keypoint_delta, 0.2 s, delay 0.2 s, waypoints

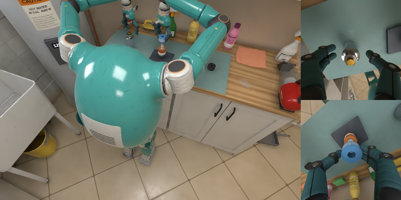R 72 579 849, 2 100 5, -65 -3 76, 39, tips 0 -28 145, 12 28 147, -12 28 146. L -130 614 981, 5 100 6, 77 0 -64, 72, tips 0 46 145, 12 -43 146, -12 -44 147. Base. Camera 1638, -1 83 56, 100 1 0

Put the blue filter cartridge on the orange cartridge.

R501530498489499514508499491t500525491i500479493m500479493 L500500500503500497496500503i500499500m500500500 B499500500
